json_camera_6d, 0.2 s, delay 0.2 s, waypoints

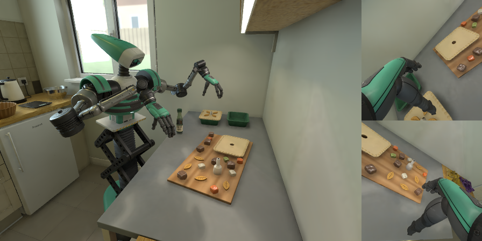R -83 46 849, 0 93 36, 83 20 -53, 96, tips 15 -12 123, 21 106 124, 4 106 125, -13 107 122, -28 104 102. L 208 -169 1236, 0 93 36, -83 -20 52, 96, tips 15 12 123, 21 -106 124, 4 -106 125, -13 -107 122, -28 -104 102. Base. Camera 540, 0 -93 -36
{"right": {"position": [-0.083, 0.046, 0.849], "rotation": [0.565, -0.295, 0.770, 0.825, 0.203, -0.527], "gripper": 0.096, "thumb": [0.015, -0.012, 0.123], "index": [0.021, 0.106, 0.124], "middle": [0.004, 0.106, 0.125], "ring": [-0.013, 0.107, 0.122], "little": [-0.028, 0.104, 0.102]}, "left": {"position": [0.208, -0.169, 1.236], "rotation": [-0.559, 0.301, -0.773, -0.829, -0.200, 0.521], "gripper": 0.096, "thumb": [0.015, 0.012, 0.123], "index": [0.021, -0.106, 0.124], "middle": [0.004, -0.106, 0.125], "ring": [-0.013, -0.107, 0.122], "little": [-0.028, -0.104, 0.102]}, "base": [0.000, 0.000, 0.000]}

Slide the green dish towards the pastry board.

{"right": {"position": [-0.082, 0.046, 0.850], "rotation": [0.555, -0.298, 0.776, 0.832, 0.195, -0.520], "gripper": 0.096, "thumb": [0.015, -0.012, 0.123], "index": [0.021, 0.106, 0.124], "middle": [0.004, 0.106, 0.125], "ring": [-0.013, 0.107, 0.122], "little": [-0.028, 0.104, 0.102]}, "left": {"position": [0.230, -0.157, 1.245], "rotation": [-0.356, 0.306, -0.883, -0.935, -0.117, 0.336], "gripper": 0.072, "thumb": [0.015, -0.005, 0.124], "index": [0.021, -0.088, 0.125], "middle": [0.004, -0.089, 0.125], "ring": [-0.013, -0.089, 0.122], "little": [-0.028, -0.096, 0.106]}, "base": [0.000, 0.000, -0.001]}
